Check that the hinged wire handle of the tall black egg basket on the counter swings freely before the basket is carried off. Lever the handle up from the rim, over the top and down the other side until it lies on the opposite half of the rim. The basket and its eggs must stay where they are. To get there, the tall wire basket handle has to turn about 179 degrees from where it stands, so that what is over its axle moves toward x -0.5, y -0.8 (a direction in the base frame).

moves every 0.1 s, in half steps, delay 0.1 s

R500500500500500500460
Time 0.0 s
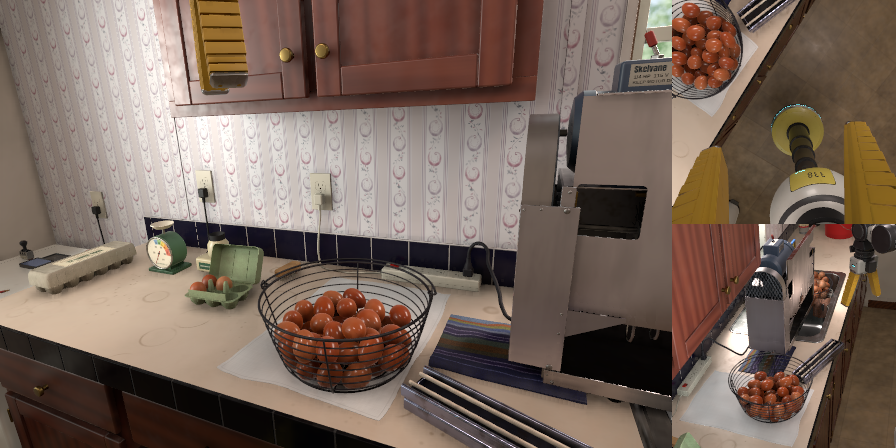C516 R474494354500600500535500406111e376410306

R503508510499500498460
R505518526501502496460
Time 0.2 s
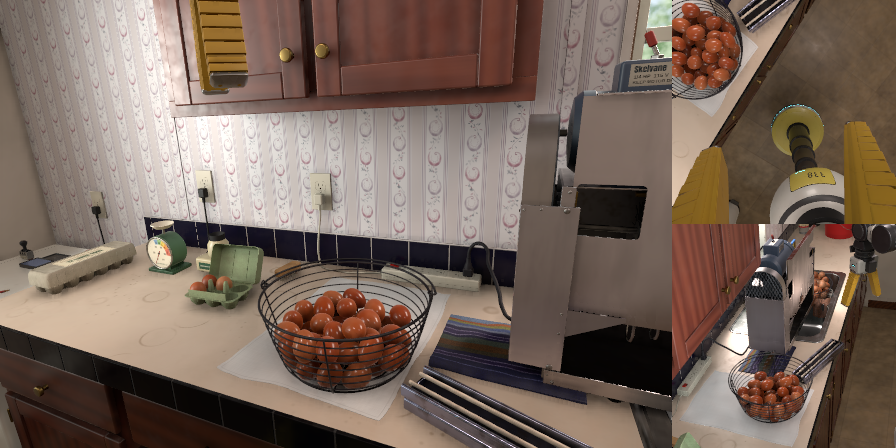C516 R474495354501600500535500406111e376410306

R508532545500504494500
R513546563502504491460
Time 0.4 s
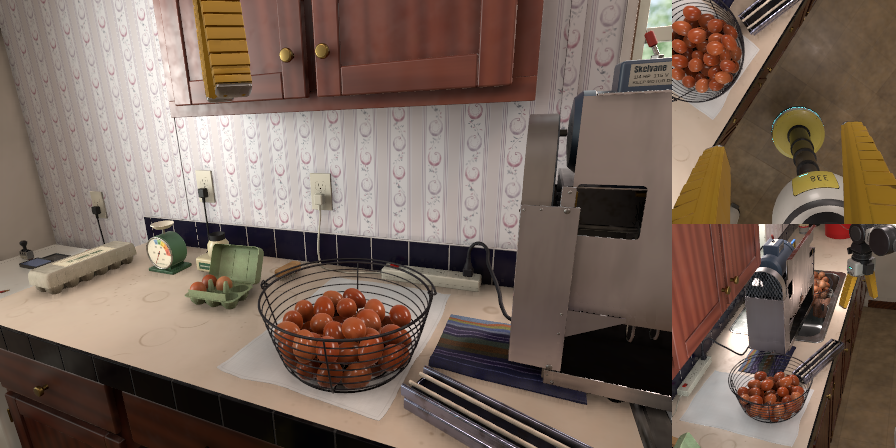C516 R475498358503600500534499406085e378410306

R516556574501504489460
R518562582501506487460
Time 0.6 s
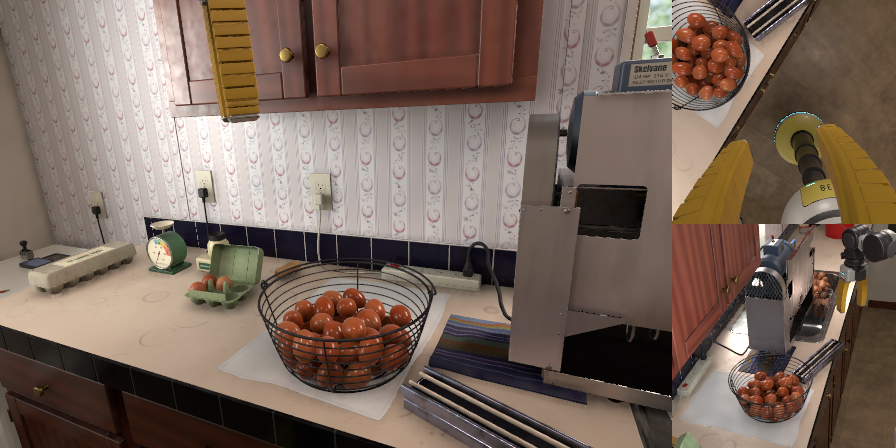C516 R476504366506600500533498406053e382410309

R517564587501506487466
R516564585503506487500
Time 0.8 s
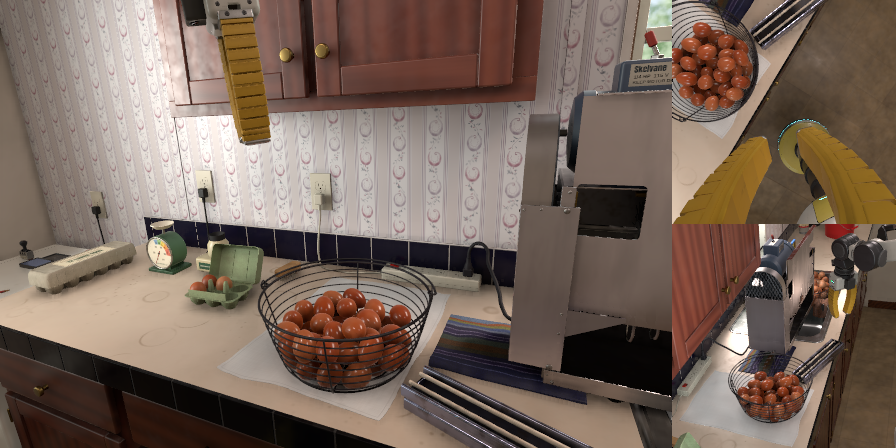C516 R478510375511599499530496405020e388410313

R516566583503504489500
R516566583503504489500
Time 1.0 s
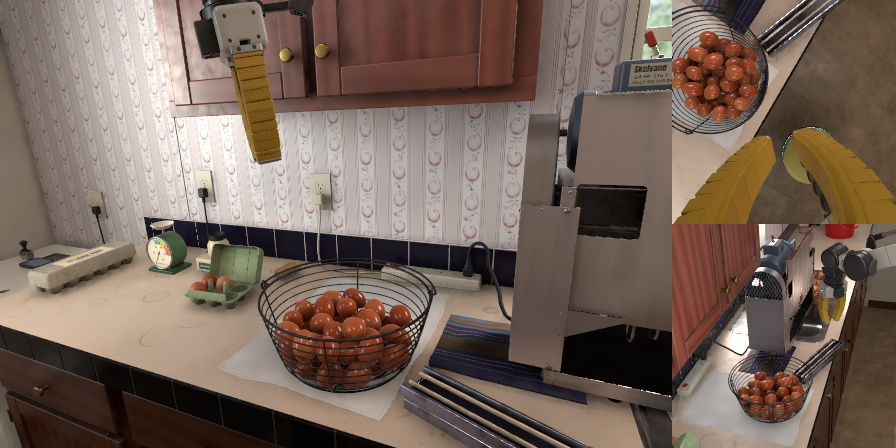C516 R479517383515599500528495404020e393411318

R516566585503504489500
R516566585503506487500
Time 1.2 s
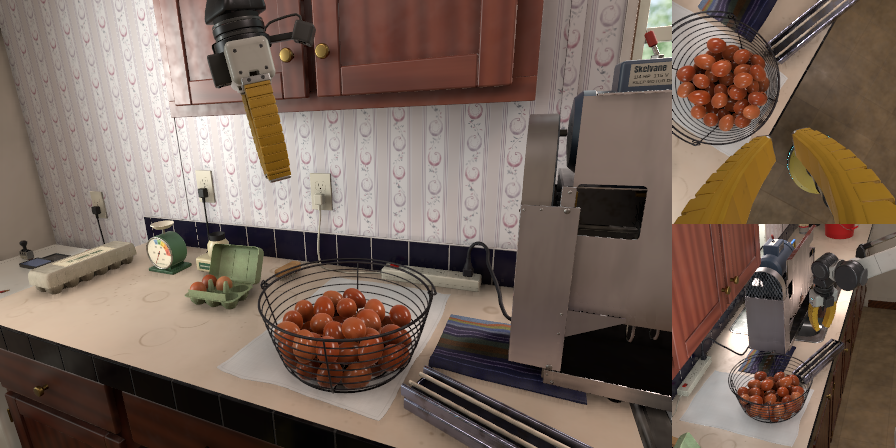C516 R481524392519598500527495404020e398413324

R516568585501506487500
R516564583501504489500
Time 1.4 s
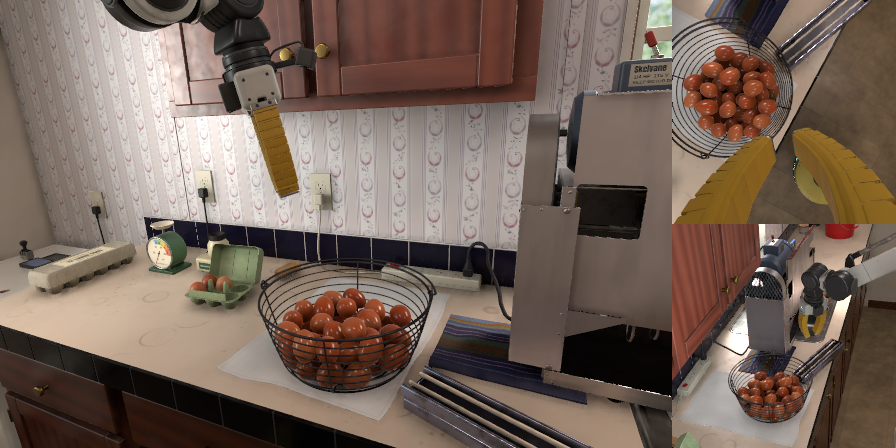C516 R482531401524597499524493403020e404416332

R518564582501504489500
R516564583503504489500
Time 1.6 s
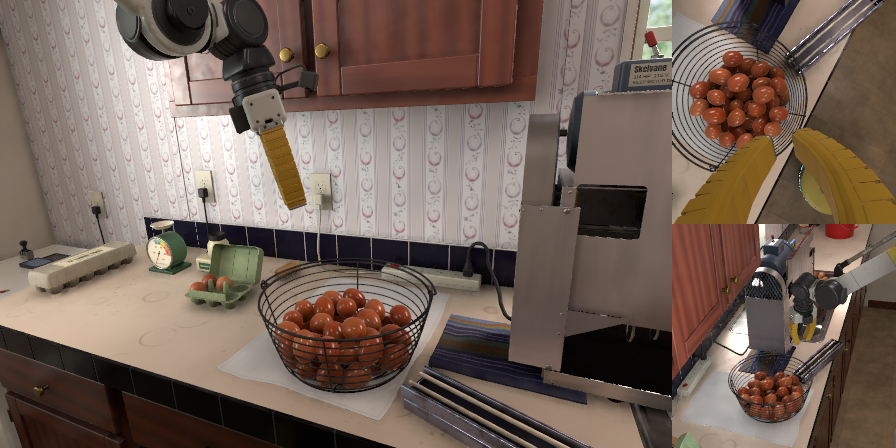C516 R484538409527596499523493403020e408419340

R516564585503504489500
R517562587501504489500
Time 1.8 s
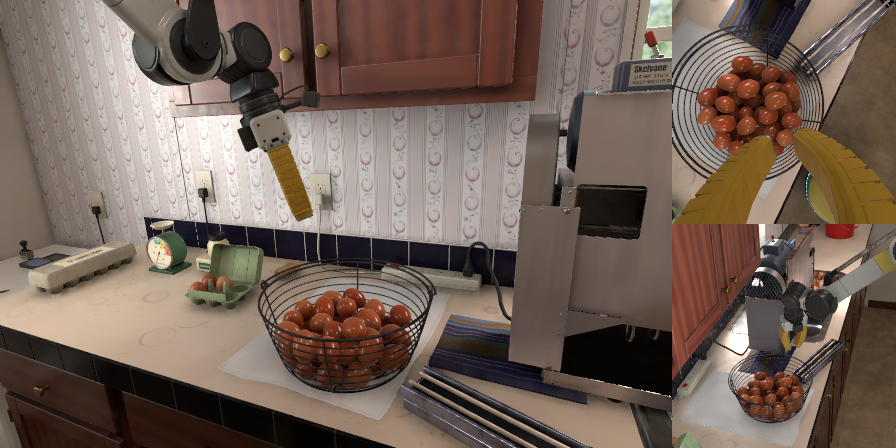C516 R486544418531595499521493402020e412424348

R517562588501506489500
R517562588502506491500
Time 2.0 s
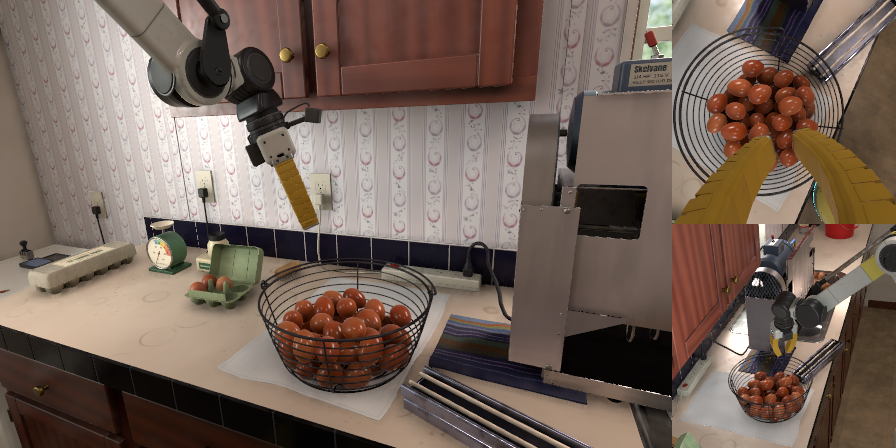C516 R487551427535594499518492402020e415430356

R519558588502504491500
R520556590501502489500
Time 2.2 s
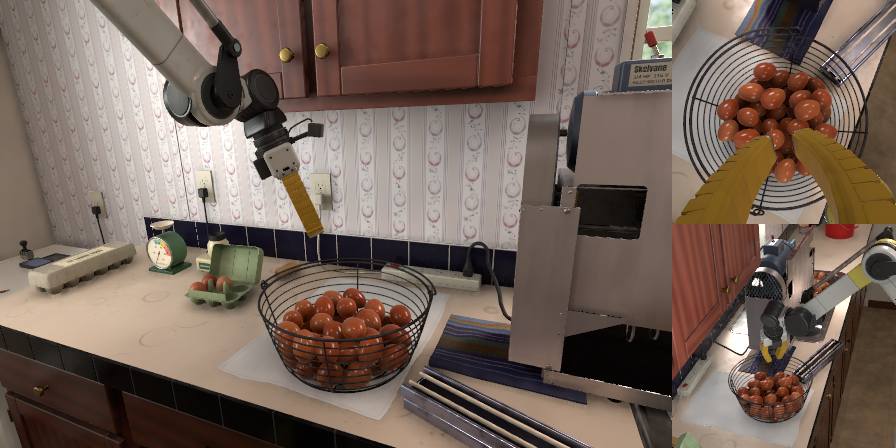C516 R489557436537593498516492402020e418437364

R520556592501504489500
R519556594503504489500
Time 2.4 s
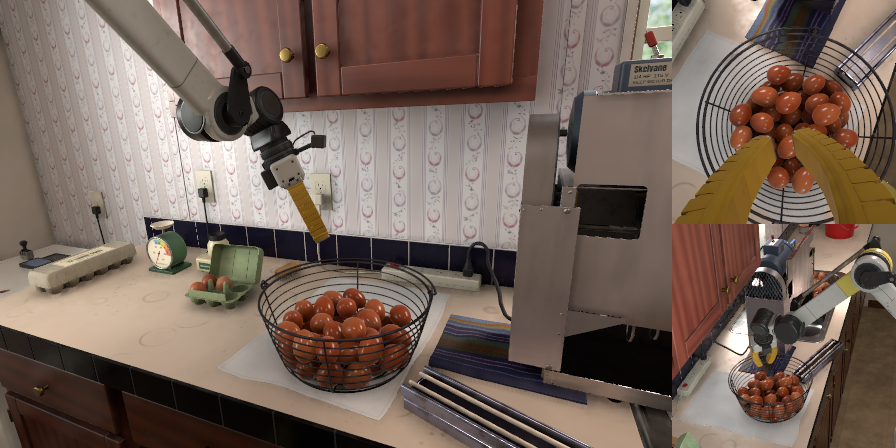C516 R491563445541591498515491401020e420444371

R520552592504504491500
R521550594502502491500
